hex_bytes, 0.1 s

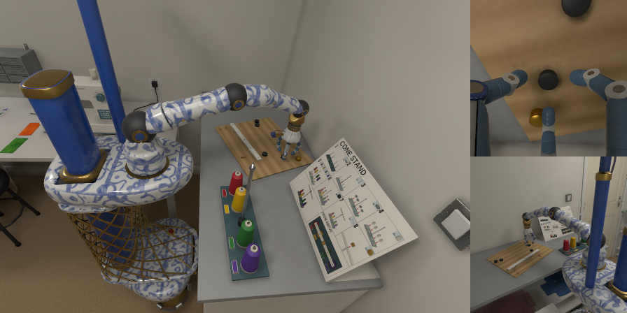R 319 712 871, -1 100 1, 35 -1 94, 59, tips 0 -37 146, 32 19 147, -32 19 147. Base. Camera 1603, 6 66 75, 100 -9 0

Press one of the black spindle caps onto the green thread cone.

8057F3858800800800AA1800800800800800800800800800800800800
